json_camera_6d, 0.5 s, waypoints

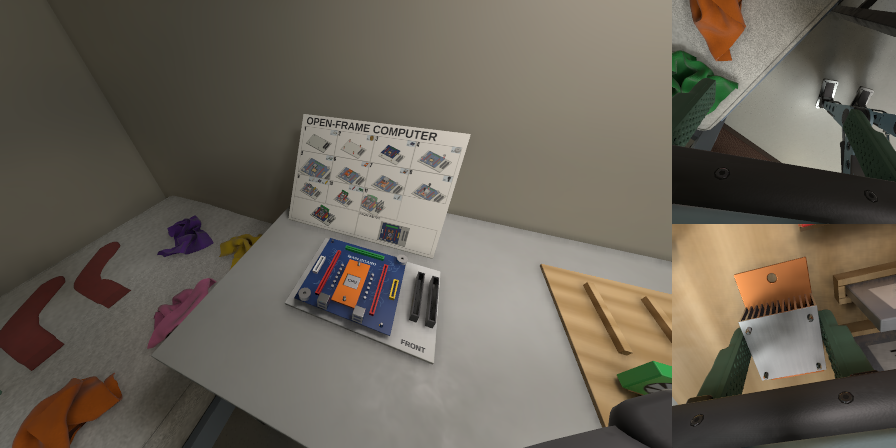R 860 294 289, 0 75 66, 34 -62 71, 57. L -491 221 266, 0 76 65, 99 -11 13, 110. Base. Camera 444, 0 -75 -66
{"right": {"position": [0.860, 0.294, 0.289], "rotation": [-0.940, -0.227, 0.255, 0.341, -0.618, 0.708], "gripper": 0.057}, "left": {"position": [-0.491, 0.221, 0.266], "rotation": [-0.170, -0.644, 0.746, 0.985, -0.115, 0.126], "gripper": 0.110}, "base": [0.000, 0.000, 0.000]}

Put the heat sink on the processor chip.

{"right": {"position": [0.860, 0.281, 0.277], "rotation": [-0.940, -0.227, 0.255, 0.341, -0.619, 0.707], "gripper": 0.049}, "left": {"position": [-0.491, 0.221, 0.266], "rotation": [-0.171, -0.644, 0.746, 0.985, -0.115, 0.126], "gripper": 0.110}, "base": [0.000, 0.000, 0.000]}
